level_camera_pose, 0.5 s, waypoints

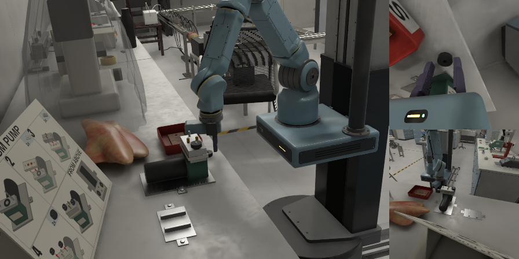R 14 541 1108, 1 100 0, 100 -1 -3, 40. Camera 570, -3 40 92, 100 8 0
R504635527501600500600499497040

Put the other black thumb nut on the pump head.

R503638527501600500600499497040
